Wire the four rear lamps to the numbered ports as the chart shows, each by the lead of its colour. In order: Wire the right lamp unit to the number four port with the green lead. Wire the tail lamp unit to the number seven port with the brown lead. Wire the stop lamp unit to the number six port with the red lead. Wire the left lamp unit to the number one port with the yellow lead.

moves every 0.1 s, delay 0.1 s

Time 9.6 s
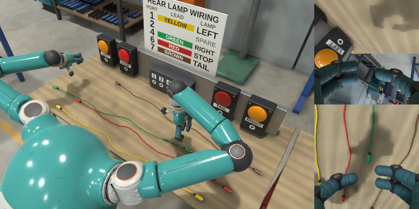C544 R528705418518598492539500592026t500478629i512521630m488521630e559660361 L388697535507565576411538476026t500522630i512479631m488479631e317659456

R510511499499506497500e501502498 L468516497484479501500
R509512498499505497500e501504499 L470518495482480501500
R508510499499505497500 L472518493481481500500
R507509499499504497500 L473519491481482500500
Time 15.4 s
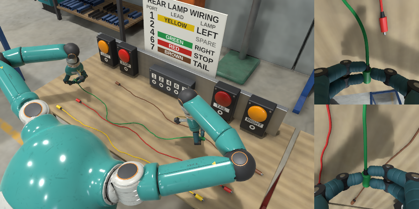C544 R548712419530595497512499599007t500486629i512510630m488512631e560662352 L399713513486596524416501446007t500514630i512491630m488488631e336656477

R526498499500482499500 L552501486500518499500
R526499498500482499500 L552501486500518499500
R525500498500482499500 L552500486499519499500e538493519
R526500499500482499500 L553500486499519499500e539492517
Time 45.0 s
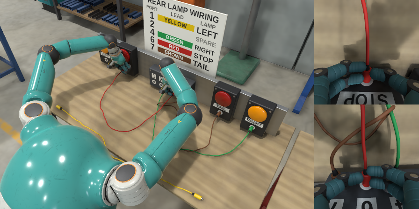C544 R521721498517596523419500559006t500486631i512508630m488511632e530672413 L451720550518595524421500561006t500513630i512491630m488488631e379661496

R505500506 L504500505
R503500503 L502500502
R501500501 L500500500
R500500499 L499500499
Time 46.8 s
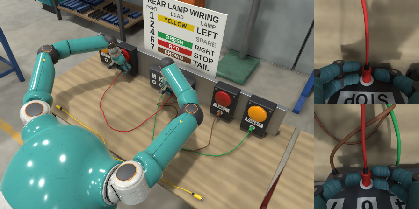C544 R521720498518596524419500559018t500482629i512517631m488517630e531671412 L451720549519595525421500561021t500520629i512482631m488482630e377660496

R487489482i500499500 L489492485
R484477477t500501500e510483489 L486483482
R487470470500503500500t500496500i500504500m500505500 L482475478499497500500t500503500i500497500m500497500
R495472462499509501500 L479470475499493500500
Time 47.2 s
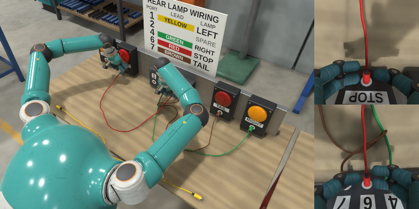C544 R515712488519595524420500561018t500482629i512517631m488517630e536665407 L445713542519595525420500560021t500520630i512481631m488482631e368656494

R506481454499516501500 L476475475500487501500
R515489450499521501500 L476485478500480501500i500499500
R521497449499523501500 L476494480499476500500
R523499449499523501500 L476497481499476500500
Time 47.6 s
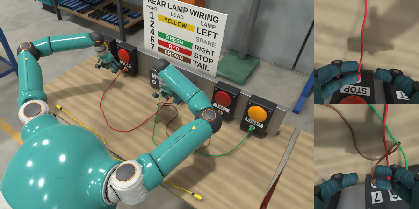C544 R519706470523595519437500577026t500478629i512521631m488521630e544662398 L436706533513595528409500541026t500522629i512479631m488479631e360653490

R523499448499524501500e521494463 L476498482499476500500
R522499448499524501500 L477499482499475500500
R522499448499524501500 L477499482500475501500
R523500448499524501500 L477499482500476501500
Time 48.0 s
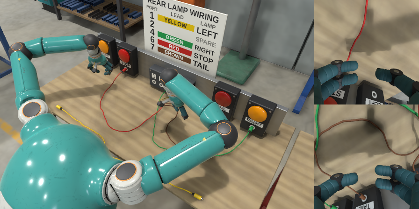C544 R530706444528596509471499596026t500478629i512521631m488521630e555660377 L424706524501595530400501501026t500522629i512479631m488479631e352652487

R523498449499524500500 L477498482499476500500
R523498449499523500500 L477499482499475500500
R523498449499523501500 L476499482499475501500
R523498449499523501500 L477498482500475501500
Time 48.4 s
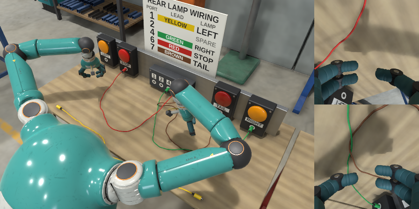C544 R539705425529596500501499600026t500478629i512521631m488521630e558660363 L415705517492596528405501469026t500522629i512479631m488479631e348652485

R522498449499524500500 L477498482500475500500
R523498449499524500500 L477499483500476500500
R523499449499523500500 L476501482499476500500
R523500450500522500500 L474503480499476500500
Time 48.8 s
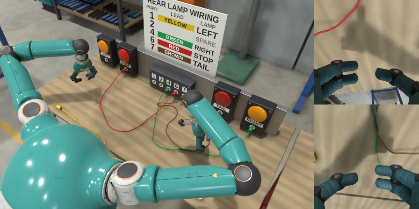C544 R549704402527596490536500593026t500478629i512521631m488521630e559658341 L405705509482596523422501438026t500522629i512479631m488479631e343652482

R520505453500519500500 L474508480499479500500
R516514459500513500500 L476515481500486501500
R512519469499507500500 L481518485500493501500
R508517479 L488516490
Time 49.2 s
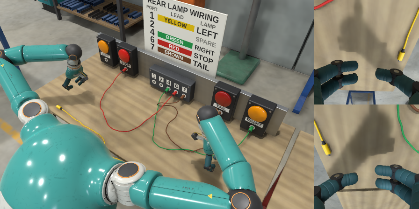C544 R557709382524596484558500581026t500478629i512521631m488521630e551655317 L393710500477596517441501419026t500522629i512479631m488479631e334654475

R504512489e494502488 L493510495
L497504498499500500500
hold
hold
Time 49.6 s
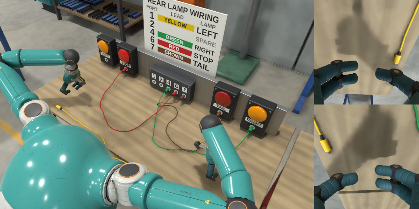C544 R558713379524596483558500581026t500478629i512521631m488521630e550656314 L391713499477596517442500419026t500522629i512479631m488479631e332656474

hold
B496502500
B484505499
B469510497
B457514496
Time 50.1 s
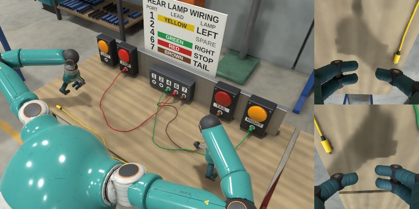C544 R556713378523596483558500581026t500478629i512521631m488521630e548656313 L390713498476596516442499419026t500522629i512479631m488479631e330656473

B455515496
B461513497
B474509498
hold
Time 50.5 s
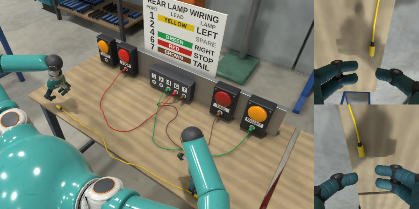C544 R538712363524596483559500581026t500478629i512521631m488521630e530656298 L374713485477596517441500419026t500522629i512479631m488479631e314656461

hold
L503501502
hold
hold
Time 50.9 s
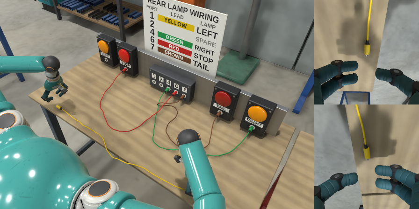C544 R539713364523596483559500581026t500478629i512521631m488521630e530656299 L374713485477596517441500420026t500522629i512479631m488479631e314656461

hold
hold
R500508501500499500500 L501507500
R499516502500497500500 L502516499
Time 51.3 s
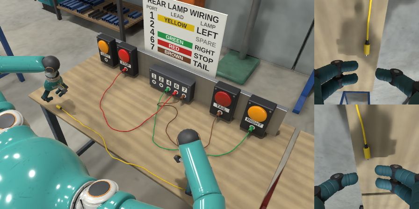C544 R538713363524596483559500581026t500478629i512521631m488521630e530656299 L374713485477596517441500420026t500522629i512479631m488479631e314656461

R498525503500495501500 L503525498
R497531503500494501500 L503530498
R498530502501495500500 L503530499
R499526501501497500500 L502526499
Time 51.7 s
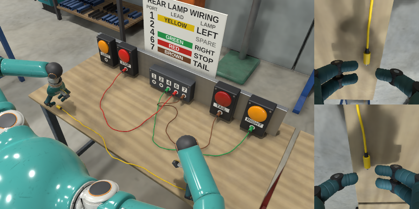C544 R538724364524596484553500585026t500478629i512521631m488521630e531657300 L375724484477596517441500419026t500522629i512479631m488479631e316657464

R499519501 L501519499
R499513501t500505500i500495500m500496500 L500512500t500495500i500504500m500504500
R500507500t500506500m500495500 L500506500t500494500i500505500m500505500
R500503500i500495500 L500503500500499500500i500505500m500505500
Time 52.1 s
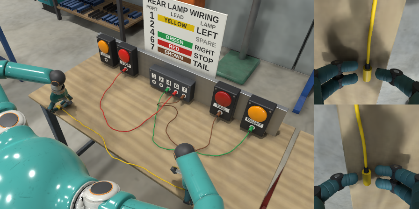C544 R537732365524596485552500586022t500480629i512519631m488520630e532659301 L375732485477596517441500420022t500520629i512481630m488480631e317658465

Rt500503500i500495500m500495500 Lt500497500i500505500m500505500
Rt500502500i500495500m500495500 Lt500498500i500504501m500505500
Rt500502500i500495500m500495500 Lt500498500i500504501m500505500
Rt500503500i500496501m500495500 Lt500497500i500504501m500505500
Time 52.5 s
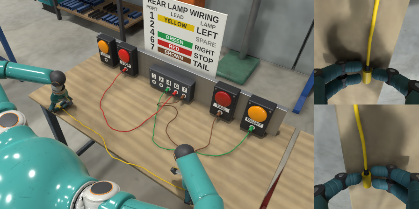C544 R537732365524596486552500586012t500484630i512513630m488514630e532659301 L375732485477596517441500419012t500516630i512487629m488486631e317658465

Rt500504500i500496501m500495500 Lt500496500i500504501m500505500
Rt500499500i500496501m500501500 Lt500501500i500504501m500499500
R500500500t500505496i500496498m500495497 L499500499t500500499i500499501m500501499
R500499500t500513491i500490494m500488493 L499500499t500493495i500504498m500506496
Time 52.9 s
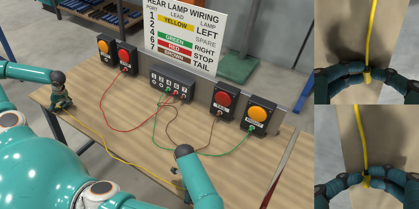C544 R537732365524596486552500586008t500485630i512510631m488512631e532659301 L375732485477596517441500419008t500515630i512490630m488488631e317658465

Rt500519487i500486491m500484491 Lt500486491i500508495m500512493
R500499500t500518488 L500499500t500482488i500513492m500515491
Rt500515491i500489494m500486493 Lt500484489i500512493m500515492
R500499500t500514492i500491495m500487494 Lt500487492i500508496m500513494
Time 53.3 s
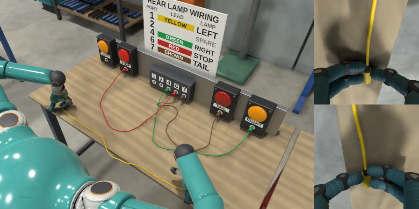C544 R537731365524596485552500586007t500486630i512508630m488512631e532659301 L375732484477596516441500419007t500514629i512491629m488488631e317658465

R500497500 L501498500
R499495501t500514491 L501495500i500508496
R498492501 L502491499t500486491
R497489501 L502488498
